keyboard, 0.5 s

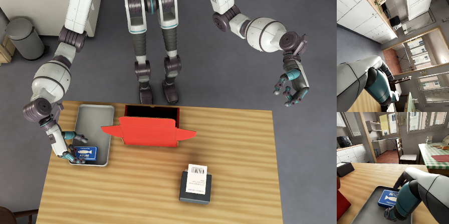R -362 1253 386, 62 79 -1, 0 -1 -100, 46, tips 22 13 153, 20 103 155, 8 54 93. L 435 1002 517, -71 -5 -70, -65 -32 68, 22, tips 21 -28 153, 23 -88 154, 9 -54 93. Camera 1295, 1 91 41, 100 -1 0

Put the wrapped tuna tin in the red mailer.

R> f13 w3 x1 index 2 0 0
